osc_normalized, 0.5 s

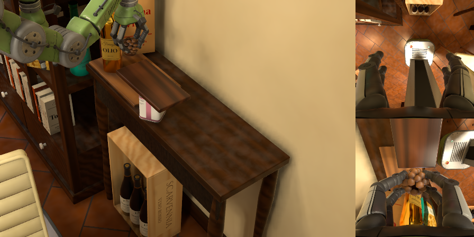R 584 -8 200, 0 0 -100, -100 -1 0, 27, tips 19 -21 145, 18 22 146, -18 22 146, -18 -21 145. L 308 78 223, 0 0 -100, 0 -100 0, 126, tips 18 74 147, 18 -74 147, -18 -74 147, -18 74 147. Camera -120 -1194 1057, 46 60 -65, 81 -59 3

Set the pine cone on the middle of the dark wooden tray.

[-0.026, -0.634, -0.009, 0.000, 0.000, 0.000, 0.81, 0.000, 0.000, 0.000, 0.000, 0.000, 0.000, 0.000, 0.000, 0.000, 0.000, 0.000, 0.000, -0.002, -0.002, 0.001, 0.000, 0.000, 0.000, -1.00, 0.000, 0.000, 0.000, 0.000, 0.000, 0.000, 0.000, 0.000, 0.000, 0.000, 0.000, 0.000]
